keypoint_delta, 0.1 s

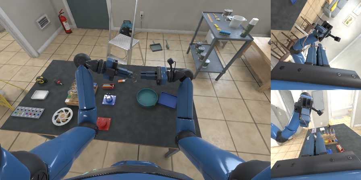R 41 472 444, -100 4 7, 7 0 100, 8. L -29 438 417, 94 35 -3, 33 -85 42, 7. Base. Camera 1642, 0 81 59, 100 0 0

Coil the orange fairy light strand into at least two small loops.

R496496504501501508500501493 L500500500501496502499504498 B500500500
